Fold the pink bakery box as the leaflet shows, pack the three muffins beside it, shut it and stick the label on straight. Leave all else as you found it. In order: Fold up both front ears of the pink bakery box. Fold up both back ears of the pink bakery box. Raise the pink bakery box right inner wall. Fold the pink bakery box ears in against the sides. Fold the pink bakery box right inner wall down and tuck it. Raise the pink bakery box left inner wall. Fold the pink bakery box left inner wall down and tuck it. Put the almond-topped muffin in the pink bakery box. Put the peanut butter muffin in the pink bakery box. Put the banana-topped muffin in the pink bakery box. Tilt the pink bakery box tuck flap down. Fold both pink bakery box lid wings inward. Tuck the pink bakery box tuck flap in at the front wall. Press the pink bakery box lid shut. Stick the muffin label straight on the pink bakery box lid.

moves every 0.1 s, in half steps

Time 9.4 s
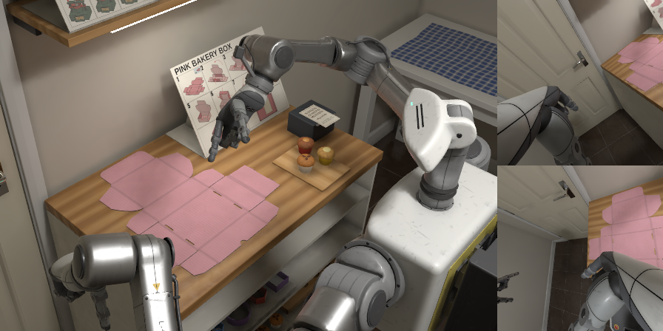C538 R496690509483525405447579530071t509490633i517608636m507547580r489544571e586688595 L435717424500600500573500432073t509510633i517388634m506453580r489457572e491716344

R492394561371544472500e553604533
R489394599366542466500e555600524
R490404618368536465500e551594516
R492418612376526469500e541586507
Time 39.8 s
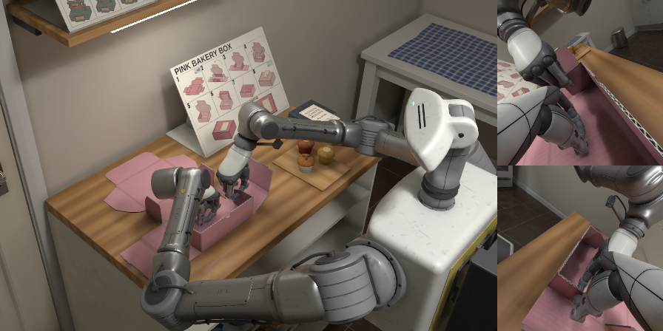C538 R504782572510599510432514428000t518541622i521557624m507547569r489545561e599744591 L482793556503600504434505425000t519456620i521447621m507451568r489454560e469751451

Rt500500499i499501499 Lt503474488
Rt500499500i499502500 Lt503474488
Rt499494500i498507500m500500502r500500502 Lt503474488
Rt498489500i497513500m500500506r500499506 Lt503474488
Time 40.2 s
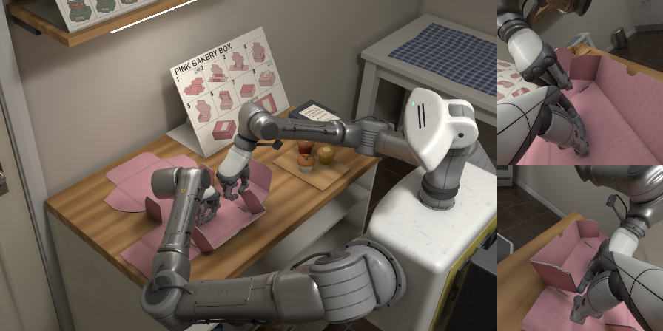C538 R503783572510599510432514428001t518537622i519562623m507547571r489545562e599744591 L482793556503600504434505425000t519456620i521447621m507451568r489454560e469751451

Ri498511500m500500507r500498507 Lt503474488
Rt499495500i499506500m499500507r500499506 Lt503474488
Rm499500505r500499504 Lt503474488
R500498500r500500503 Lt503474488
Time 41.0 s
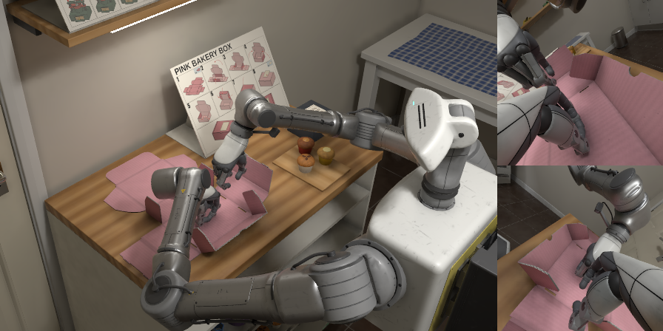C538 R498772577506599514431515429012t516530622i518571623m506546579r489544571e595739592 L482793556503600504434505425000t519456620i521447621m507451568r489454560e469751451

R423456576520502519500 Lt503474488
R418478583522502520500 Lt503474488
R423512576524502522500m500501501 Lt503474488
R437544562525502523500 Lt503474488
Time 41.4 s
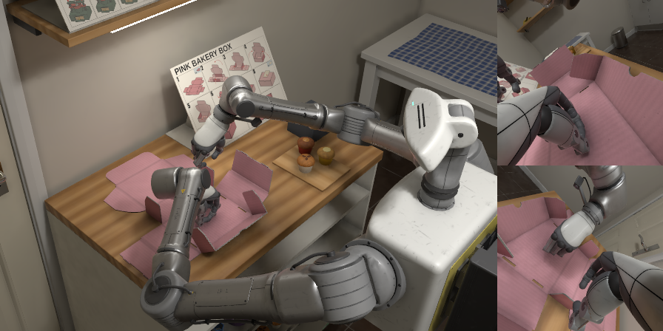C538 R481770594492595529428515432013t516530622i518571623m506547580r489544571e586733590 L482793556503600504434505425000t519456620i521447621m507451568r489454560e469751451

R463544539519502518500 Lt503474488
R487524516 Lt503474488
R497506503 Lt503474488
Lt503474488
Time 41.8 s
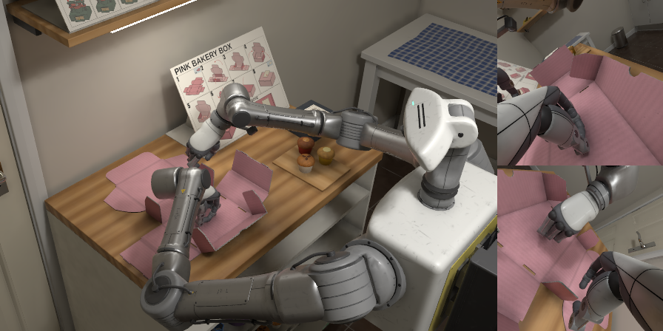C538 R477774598487593534427514433013t516530622i518571623m507547580r489544571e585736588 L482793556503600504434505425000t519456620i521447621m507451568r489454560e469751451

Lt503474488
Lt503474488
Lt503474488
R500502500 Lt503474488
Lt503474488
Lt503474488
Lt503474488
Lt503474488
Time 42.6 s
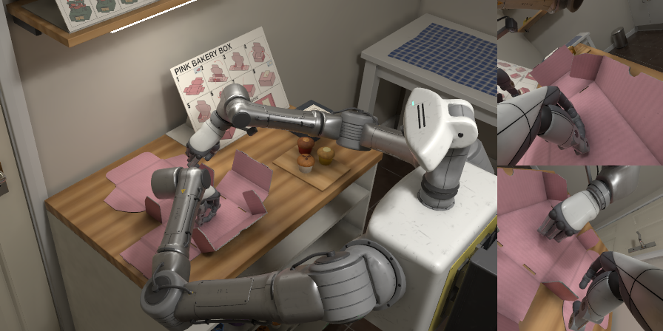C538 R477775598487593535427514433013t516530622i518571623m507547580r489544571e585737588 L482793556503600504434505425000t519456620i521447621m507451568r489454560e469751451

R500508500 Lt503474488
R499528502500498500500 Lt503474488
R499540502 Lt503474488
R499526502 Lt503474488
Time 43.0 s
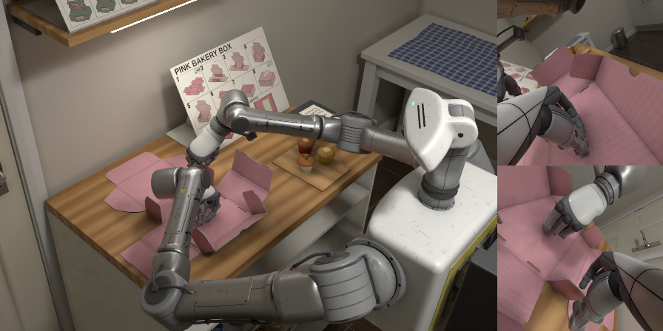C538 R477781598487593534427514433013t516530622i518571623m507547580r489544571e585739587 L482793556503600504434505425000t519456620i521447621m507451568r489454560e469751451

Lt503474488
Lt503474488
R501500498t500501500i500498500 Lt503474488
Rt501504500i501496500 Lt503474488
Ri501495500 Lt503474488
Rt501504500i501495500 Lt503474488
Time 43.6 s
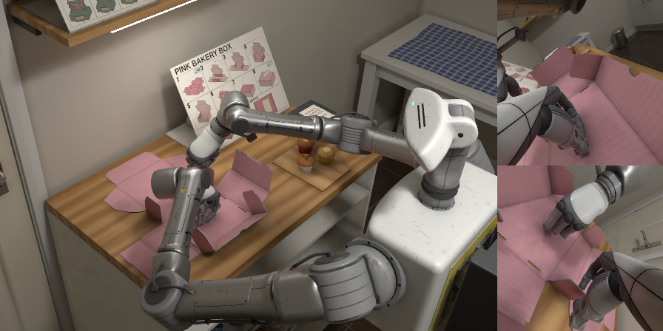C538 R477781598487593534427514433008t517533622i519568623m507547580r489544571e585739587 L482793556503600504434505425000t519456620i521447621m507451568r489454560e469751451

Rt501504500i500495500 Lt503474488
Ri500495500 Lt503474488
Rt500504500i500495500 Lt503474488
Rt500504501i500495500 Lt503474488
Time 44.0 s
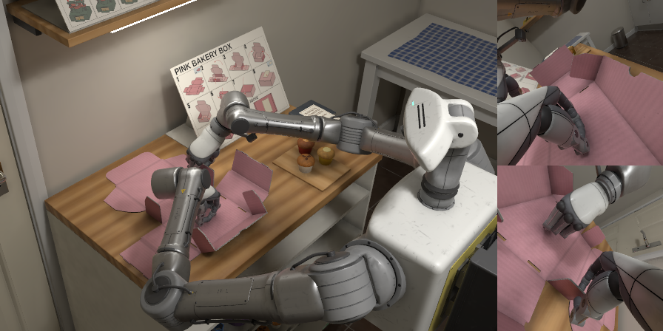C538 R477781598487593534427514433002t518537622i519563624m507547580r489544571e585739587 L482793556503600504434505425000t519456620i521447621m507451568r489454560e469751451

Ri501495500 Lt503474488
Rt501504500i501495500 Lt503474488
Rt501505500i501495500 Lt503474488
Rt500502499i500499499 Lt503474488
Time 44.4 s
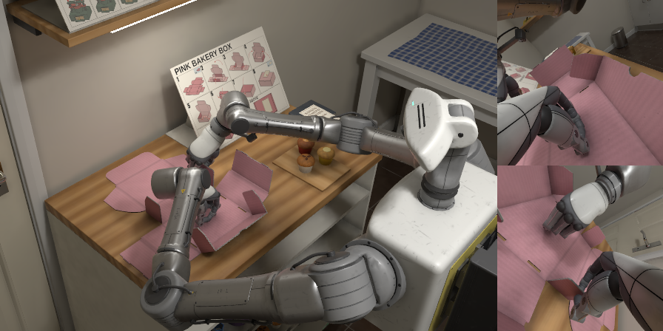C538 R477781598487593534427514433000t518541623i520558625m507547580r489544571e585739587 L482793556503600504434505425000t519456620i521447621m507451568r489454560e469751451

Rt501511495i502489493m500500498r500500499 Lt503474488
Rt502521489i504480486m500500496r500500497 Lt503474488
R503496497t503526486i505475482 Lt503474488
R511486483t503525487m500500497r500500497 Lt503474488
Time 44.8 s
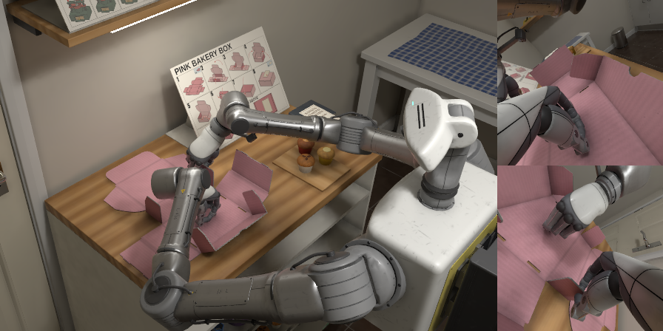C538 R477781598487593534427514433000t518543622i520557623m507547577r489544569e585739587 L482793556503600504434505425000t519456620i521447621m507451568r489454560e469751451

R523478472500500500500t502525487m500500497r500500497 Lt503474488
R536478465t502524487m500500497r500500497 Lt503474488
R543484460t502524487m500500497r500500497 Lt503474488
R544492456t503524487m500500497r500501497 Lt503474488
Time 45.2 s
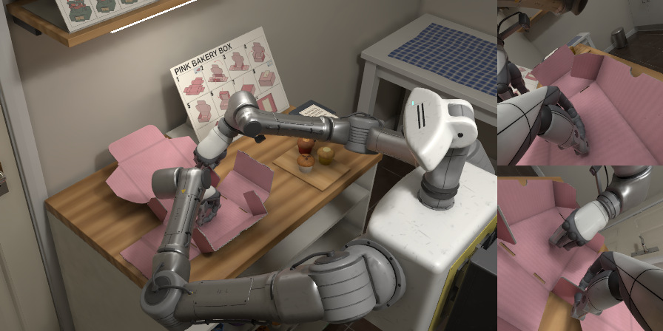C538 R483776591486593535427514433000t519544622i520557624m507548573r489544565e592741590 L483793556503600504434505425000t519456620i521447621m507451568r489454560e469751451

R545504457t503524487m500500497r500501497 Lt503474488
R544516458t503524487m500500497r500501497 Lt503474488
R543526460t503524487m500500497r500501498 Lt503474488
R537538463t503524487m500501497 Lt503474488
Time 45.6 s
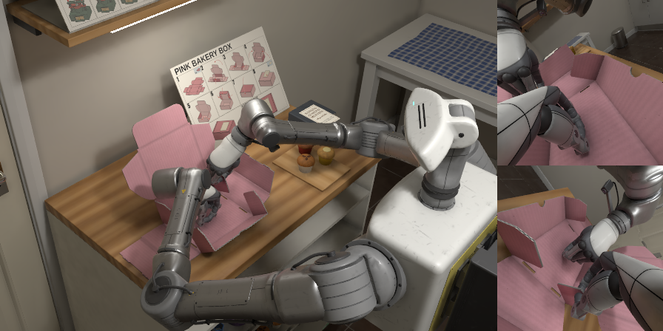C538 R492778583485593535427514433000t519544622i520557623m507548570r489545561e600746591 L483793556503600504434505425000t519456620i521447621m507451568r489454560e469751451

R530540470t503524487r500502499 Lt503474488
R518528484t503524487 Lt503474488
Rt503524487 Lt503474488
Rt502524487 Lt503474488
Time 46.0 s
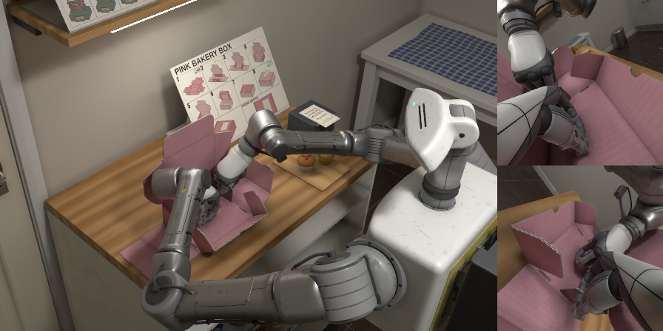C538 R496783579485593535427514433000t519544622i520557623m507549568r489547560e604750590 L483793556503600504434505425000t519456620i521447621m507451568r489454560e469751451

Rt502524487 Lt503474488
Rt502524487 Lt503474488
R501510498t502524487 Lt503474488
R504516498t502524487 L498520496t503476489i505521486
R505520497t502524487 L498510496t501486495i502510494m500501503r500501503
R507522498t502524487 L499486492501500496500t499503500i499493500m500501505r500501507
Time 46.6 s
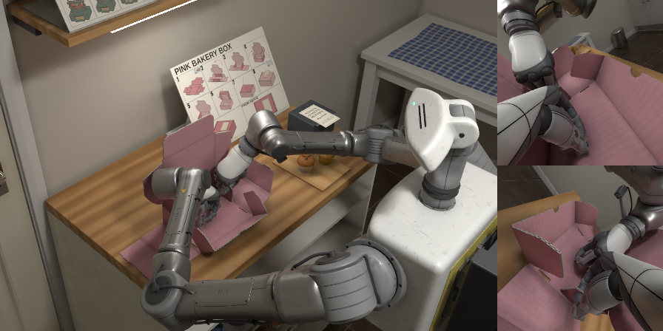C538 R496783579485593535427513433000t519543621i520557623m507549568r489547560e604750590 L483793556503600504434505425000t519456620i520447621m507452568r489454561e469751451

Rt503525487 L504442480504500485500t498513502i498483503m500501511r500503510
Rt503525487 L509402464508502478500i498484502
Rt503526488i505476484 L507396441509502474500r500501505
Rt503526487 L499406422509502474500m499500502
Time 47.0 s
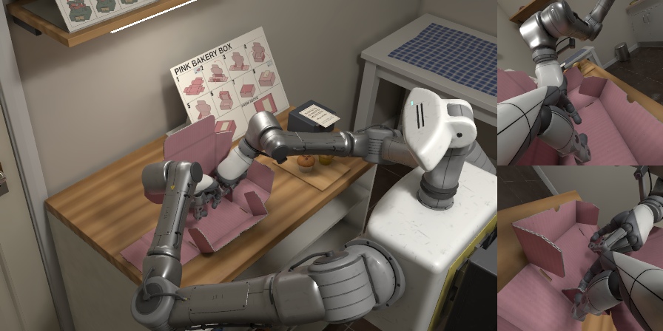C538 R497784579486593534427514433000t519543621i520557623m507549568r489547560e605750590 L484777549516598508435517426010t517468622i518430623m507453579r489457571e465748443

Rt503525487 L491420410507502472500m499500502
Rt503525487i505476483 L482440411508502471500t500501500m500500501
Rt503526487 L466490424508502471500
Rt503526487 L461528443505502475500
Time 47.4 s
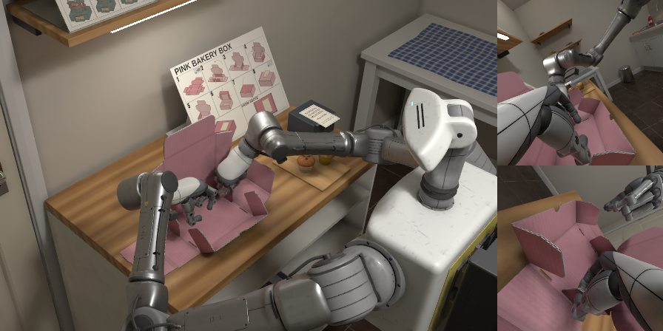C538 R497784578486593534427514433000t518543621i520557623m507549568r489547560e605750590 L482765533533594514439532428012t516469622i518429623m507453580r489456572e463749425

Rt503526487 L477526471503500484500
Rt503526487 L493508492499500494500
Rt503526487
Rt503526487
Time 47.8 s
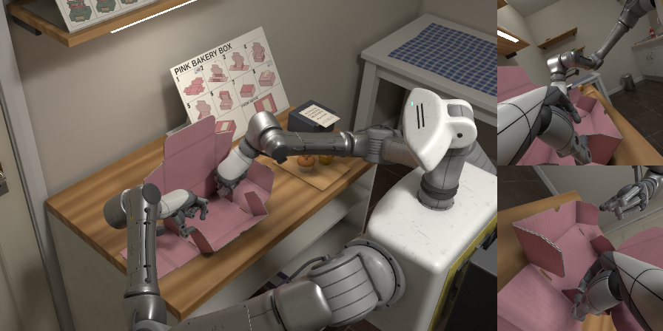C538 R497784578486593534427514433000t518543621i520557623m507549568r489547560e605750590 L478769527541590515442539429012t516469622i518429623m507453580r489456572e464752422

Rt503526487
Rt503526487
Rt503526487 L501516498500502500500
Rt503526487 L501540498t500499500
Rt503526487 L501538498500502500500t501496500i500504500
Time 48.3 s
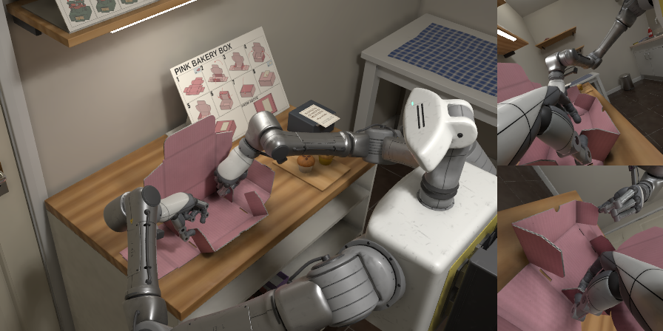C538 R497784578486593534427514433000t518543621i520557623m507549568r489547560e605750590 L478772527541590515441539429012t516469622i518429623m507453580r489456572e465753422

Rt503526487 L501518498t501495500
Rt503526487 Lt501495500i500504500
Rt503526487 Lt501495500i501505500
Rt503526487 L502498501t501495500
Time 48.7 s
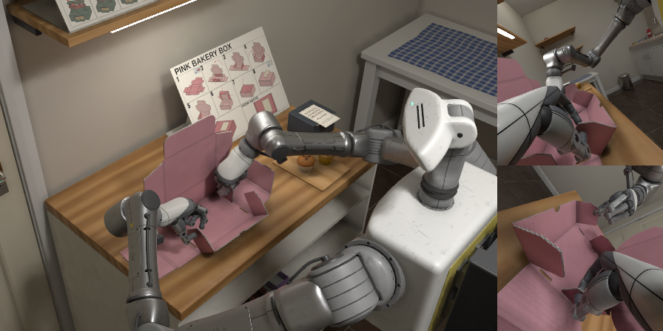C538 R497784578486593534427514433000t518543621i520557623m507549568r489547560e605750590 L478776527542590515441539429004t517464622i518434624m507453580r489456572e466754422

Rt503526487 Lt501495500i501505500
Rt503526487 Lt501495500i500505500
Rt503526487 Lt501495500i500505500
Rt503526487 Lt501495500i500505500
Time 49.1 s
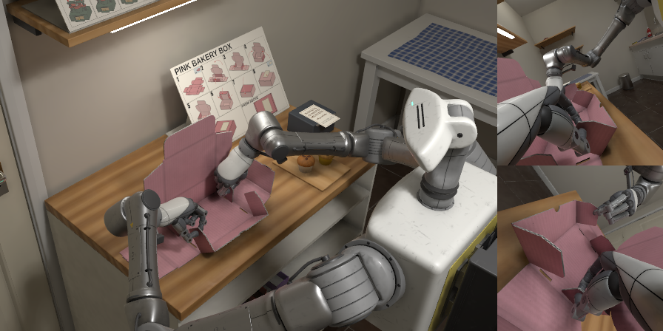C538 R497784578486593534427514433000t518543621i520557623m507549568r489547560e605750590 L478775527541590515441539429000t518458623i519439624m507453580r489456572e466754423

Rt503526487 Lt500498499i500502499
Rt503526487 Lt500495497i501506496m500500498r500500498
Rt503526487 Lt501491495i502509494m500500496r500500497
Rt503526487 Lt501489495i502510494r500500497
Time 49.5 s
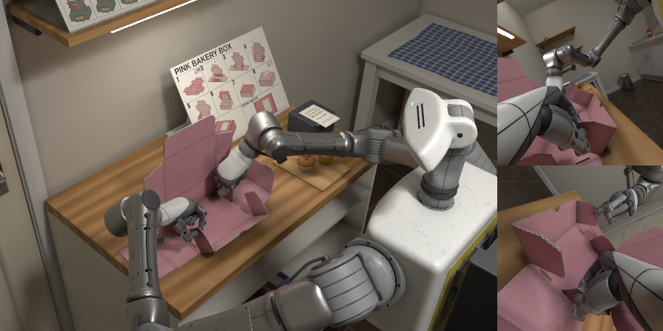C538 R497784578486593534427514433000t518543621i520557623m507549568r489547560e605750590 L478775527541590514441539429000t518458622i519440624m507453579r489456571e466754423

Rt503526487 Lt501489495i502509495m500500497r500500497
Rt503526487 L494502511t501489496m500500497r500500497
Rt503526487 L485506524t501489496m500500497r500500497
Rt503526487 L480512530t501489496m500500497r500499497
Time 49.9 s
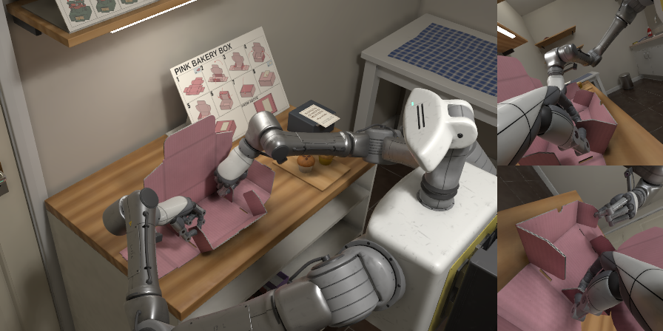C538 R497784578486593534427514433000t518543621i520557623m507549568r489547560e605750590 L477776528541590514441539429000t518457622i520440623m507453574r489456567e466754425

Rt503526487 L477516528t501489496m500500497r500499497
Rt503526487 L477520525t501490496i502510495m500500497r500499497
Rt503526487 L480522522
Rt503526487 L487516516t501490496m500500497r500499497
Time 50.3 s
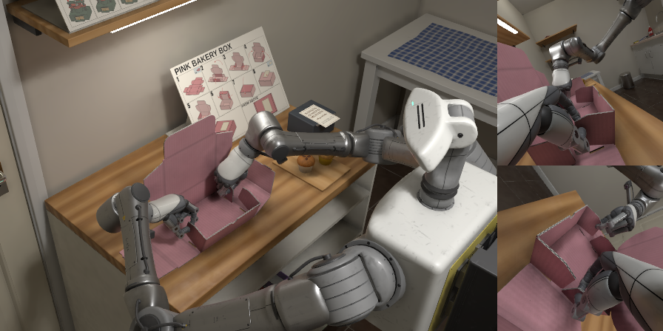C538 R497784578486593534427514433000t518543621i520557623m507549568r489547560e605750590 L471780535542590514441539429000t519457622i520439624m507453570r489455563e466753433

Rt503526487
Rt503526487
Rt503526487 Lt501491497i501511495m500499499r500499499
Rt503526487
Rt503526487
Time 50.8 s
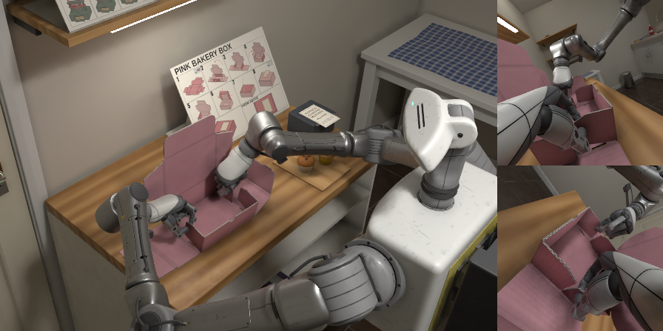C538 R497784578486593534427514433000t518543621i520557623m507549568r489547560e605750590 L470781535541590514441538429000t519456622i520439624m507452568r489454560e466753433

Rt503526487
Rt503526487i505477484
Rt503526487
Rt503526487
Rt503526487
Rt503526487
Rt503526487
Rt503526487
Rt503526487
Rt503526487
Rt503526487
Rt503526487
Rt503526487
Rt503526487
Rt503526487
Rt503526487
R502510501t503526487 L500502500
R500506503t503526487 L499504502503500500500
R499502504t503526487 L497506503503498503500
R499498504t503526487 L497508503503498503500
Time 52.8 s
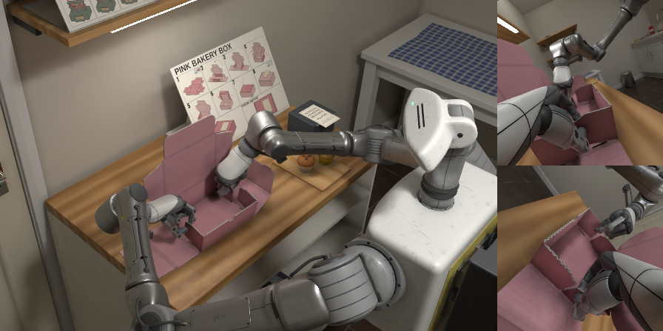C538 R497784579486593534428514433000t519543621i520557623m507549568r489547560e604750590 L470781536540590516441539429000t519456622i520439624m507452568r489453560e467754433

R499496504t503526487 L496510505e501498506
Rt503524487i505477484 L494516508e501496514
Rt501512495i502488494 L495514506
Rt500499500i500499500
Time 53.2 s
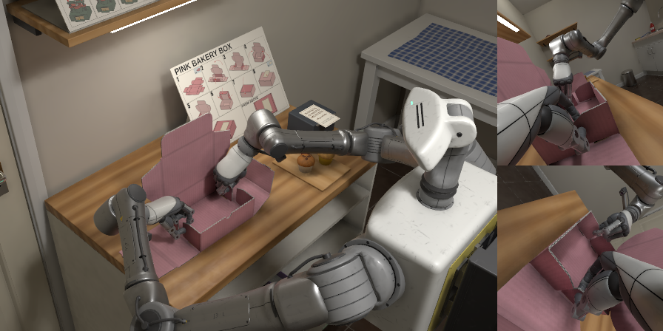C538 R496783579486593534428514433000t519543621i519557623m507549568r489547560e604749590 L468784537540590516441539429000t519456622i520439624m507452568r489453560e467753435

R501500498i500501500
Rt500499500
Ri500501500 L501504498500500500500
Rt500499500i500502500
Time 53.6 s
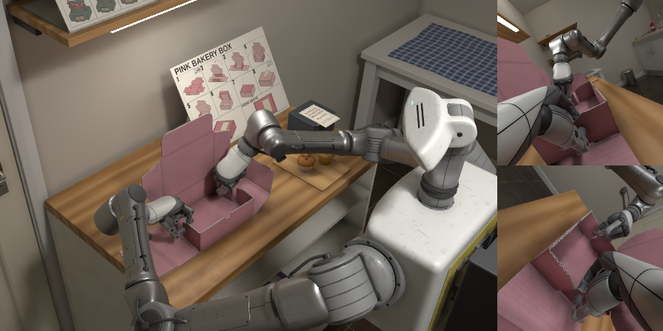C538 R496783579487593534427514433000t518541622i519559623m507549568r489547560e604749590 L468784537539590517441539429000t519456622i520439624m507452568r489453560e467753434

Rt499495500i499506500m500500501r500499501
Rt499490500i499511500m500499506r500498505
Rt499492500i499508500r500497507
Rt499496500m500500506r500497507
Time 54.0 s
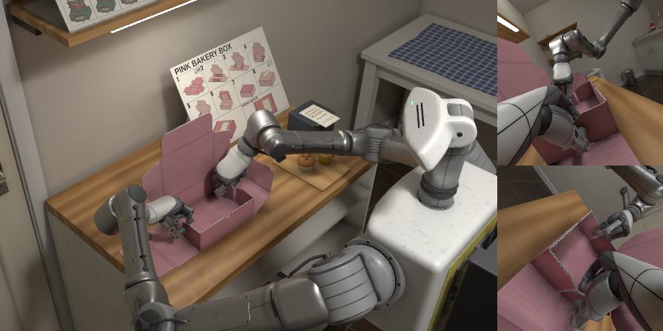C538 R496783579487593534427514433010t517532622i518568623m507548573r489544566e604749590 L468784537539590517441539429000t519456622i520439624m507452568r489453560e467753434

Rm500500506r500499506
Rm500500506
R506464499496500502500m500499504
R511412499488498506500m500500502r500500501
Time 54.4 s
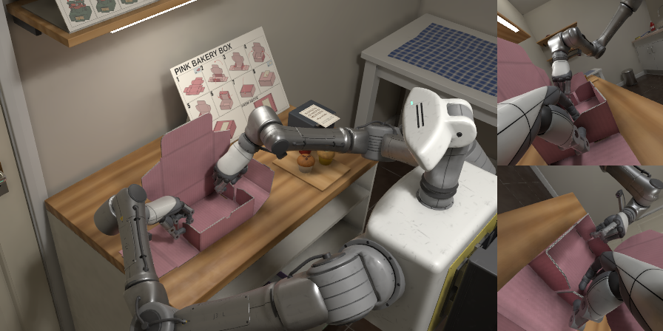C538 R497778579486594532427512432010t517532622i518569623m507547579r489544571e604748591 L468784537539590517441539429000t519456622i520439624m507452568r489453560e467753434

R527382504484498507500m500500501
R551382513482498506500
R573406534482498506500
R589438559482498506500
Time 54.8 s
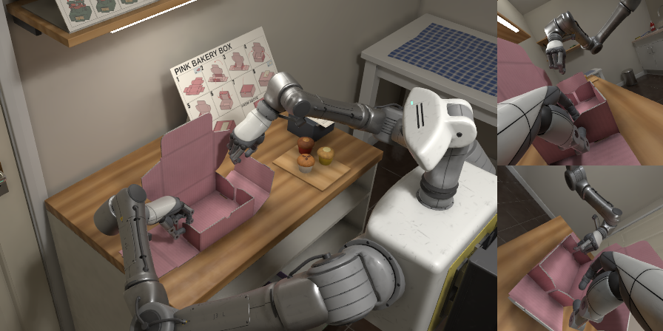C538 R506758582480596522428501431010t517532622i518569623m507547580r489544571e614739597 L468784537539590517441539429000t519456622i520439624m507452568r489453560e467753434

R596474578482498506500
R596504588482498506500
R593530588482498506500
R587552583482498506500
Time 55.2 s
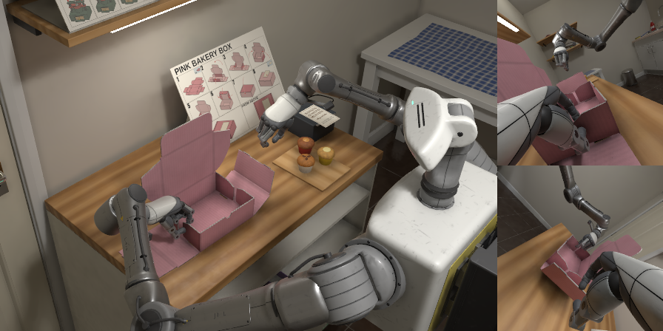C538 R528758602474596507430486430010t517532622i518569623m507547580r489544571e635737599 L468784538539590517441539429000t519456622i520439624m507452568r489453560e467753434

R560546559486500504500
R528522525494500501500
hold
Lt503491497i501511494
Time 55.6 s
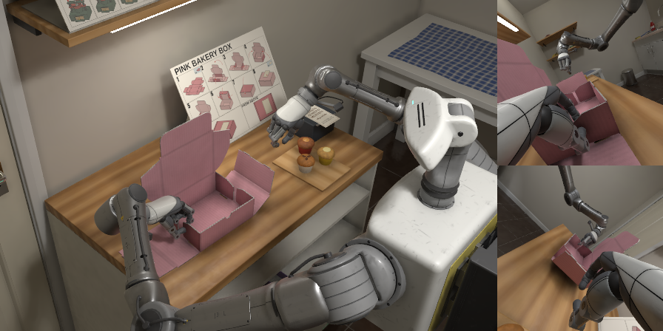C538 R534763608473596503430482431010t517532622i518569623m507547580r489544571e642739597 L468784538539590517441539429000t519456622i520439624m507452568r489453560e467753434

Lt503491497
Lt503491497
Lt503491496
R500498497 Lt503491496
Lt503491496
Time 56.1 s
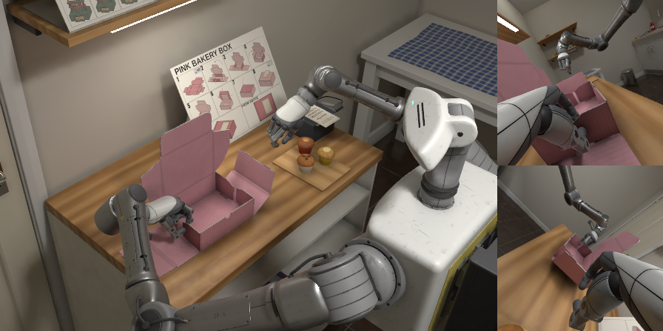C538 R534763607473596503430483431010t517532622i518569623m507547580r489544571e642739597 L468784538539590517441539429000t519456622i519439624m507452568r489453560e467753434

Lt503491496
Lt503491496
Lt503491497
Ri500500501
Rt499497504i500504504m499500506
Rt496484511i498520512m499503524
Rt494469512i504534511m498526546
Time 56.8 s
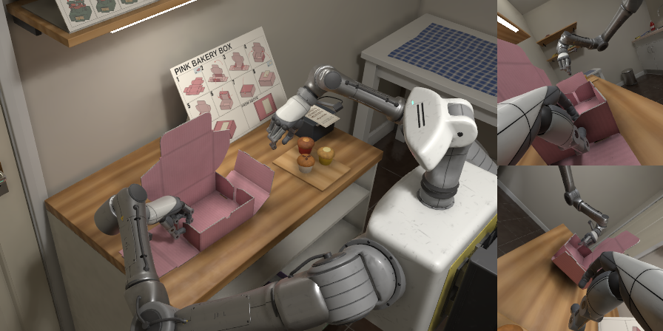C538 R534763607473596503430483431026t514523630i517583633m506547596r489544571e642739597 L468784538539590517441539429000t519456622i519440624m507452568r489453560e467753434

Rt494464506i506535505m499553547
Ri506522500m501560529
Ri505509499m502537508
Rt499495499i503503500m502519500
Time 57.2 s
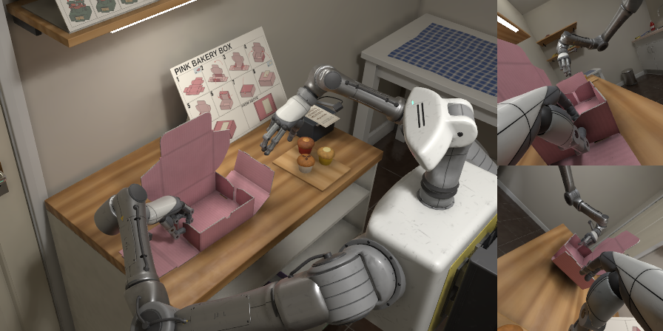C538 R534763607473596503430483431101t509492633i525612635m506607635r489544571e642739597 L468784538539590517441539429000t519456622i519440624m507452568r489453560e467753434

hold
Rt500498500
R493512492499500502500t500501500i500499500m500498500
R480546484496500505500t500502501
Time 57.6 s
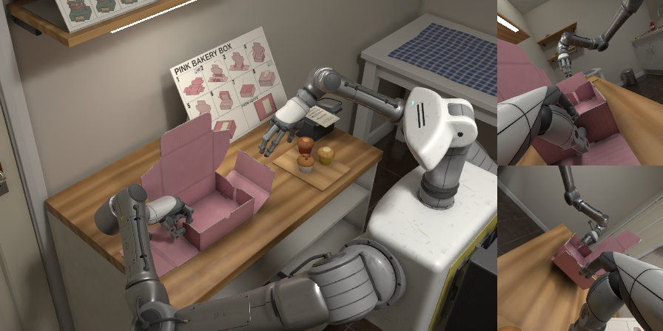C538 R533765606472596502430482431103t509491633i526608636m507611635r489544571e642740597 L468784538539590517441539429000t519456622i519440624m507452568r489453560e467753434

R467556474491500508500t501504501i500499500
R461528463485500516500t500504501i500504499
R457500458480500522500t500509501i500503499m500497500r500500499
R458488456478500524500t500515502i500499500m500493500r500500497
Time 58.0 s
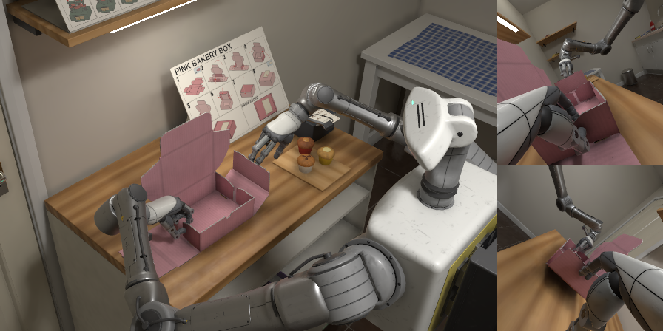C538 R524771598461591490434464434094t510498635i525608636m507608635r489544570e638750593 L468784538539590517441539429000t519456622i519440624m507452568r489453560e467753434

R460490457478500524500t500515502i500495502m500493501
R458492456478500524500t500518500i500491501m500490500r500500497
R457496455477500522500t499510499i500494500m500494500r500500497
R457502458478500521500t499510499i500495500m500494500r500500497
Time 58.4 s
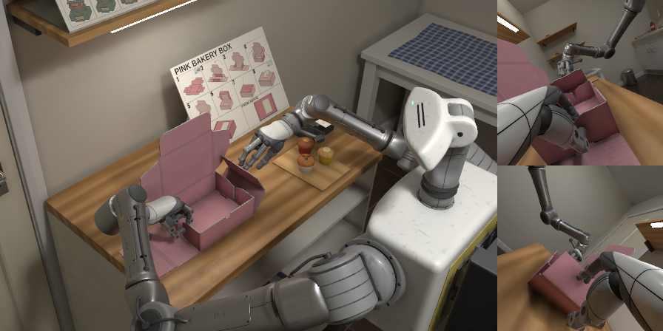C538 R514769588446581475442443442064t513516635i525595639m507598635r489544566e634759588 L468784538539590517441539429000t519456622i519440624m507452568r489453560e467753434

R459508459482500519500t499505499i500498498m500495500r500500497
R462510459486500517500t499510498i500496497m500491499r500501497
R463510460490500512500t498488499i501501497m500499500r500500505
R467510465t498485499i501505497m500502500
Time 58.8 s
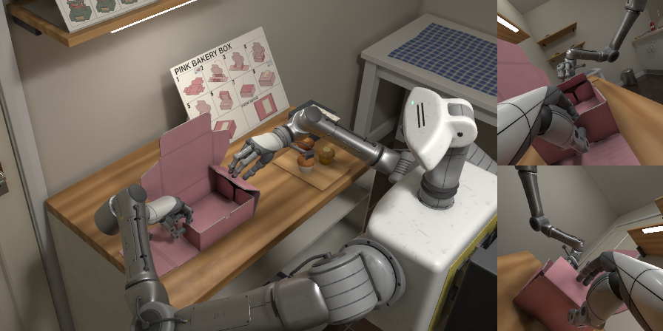C538 R506771581439572468448432448054t514521634i525591636m507591635r489544565e628768581 L468784538539590517441539429000t519456622i519440624m507452568r489453560e467753434

R471510469500500500500t498488499i501503497m500501500r500499506
R475510474504502495500m500499500r500500503
R478510477506500492500t500503500i500498500m500497500
R482510481510500490500t500502500i500496501m500499500
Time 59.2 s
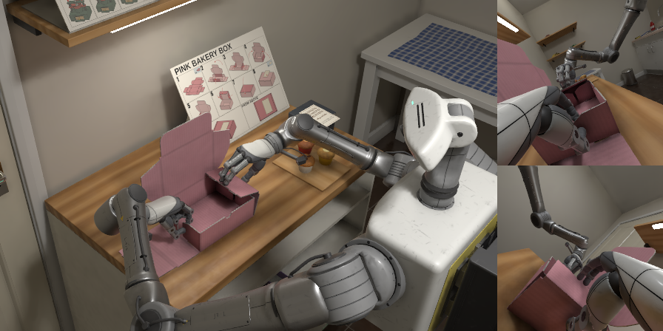C538 R500773575441574469446435447068t512509634i526594634m507593635r489543571e623769580 L468784538539590517441539429000t519456622i519439624m507452568r489453560e467753434

R487510484514500489500t500508500i500493501m500497499r500500499
R490510487515500484500t501509500m500497500r500500498
R493510487517500483500t500509500r500500497
R497514485518500481500t500507500i499494500
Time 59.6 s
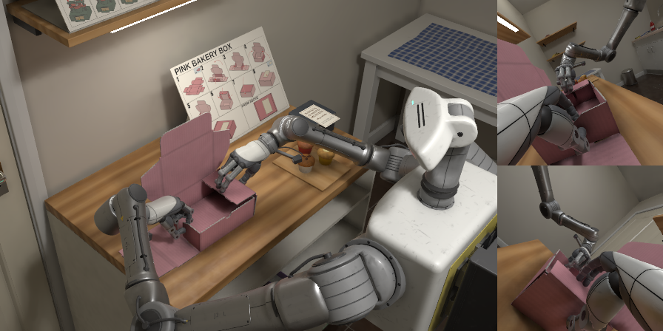C538 R498776572450584480439450439061t512513634i526591635m507590635r489543569e621764583 L468784538539590517441539429000t519456622i519440624m507452568r489453560e467753434

R500514487515500484500t500506500m500499500r500501498e490478515
R501506493t500506499i500493500m500497499e494486511
Rt500506499
R501500498500500500500t499506500m500497500r500500499
